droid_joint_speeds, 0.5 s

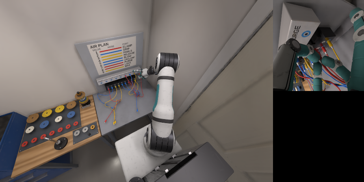R joints 34 46 91 78 43 101, 723 -252 195, 70 32 -64, -71 39 -59, 9, tips 0 -10 129, 89 -29 145, 10 10 132, -10 10 132, -89 -29 145. Torso joints 798. Base. Camera 12 150 880, 57 -29 -77, -45 -89 0

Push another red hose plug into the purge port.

[-0.03, 0.07, -0.15, -0.08, 0.01, 0.01, 1.00, 0.000, 0.000, 0.000, -0.003, 0.000, 0.003, 0.000, 0.000, 0.000, 0.000, 0.000, 0.000, 0.000, 0.000, 0.000, 0.000, 0.000, 0.000, 0.000]
